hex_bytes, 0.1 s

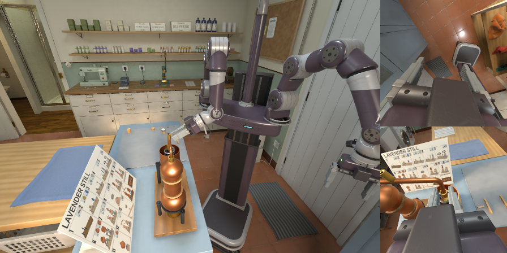R -70 435 701, -85 50 -15, -18 0 98, 25. L 543 469 417, 0 100 0, -86 0 50, 94. Base. Camera 1585, 0 48 88, 100 -1 0

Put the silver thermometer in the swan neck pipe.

8028C77FF7DA7FA7D4BC57FD7FA802800800800000800800800
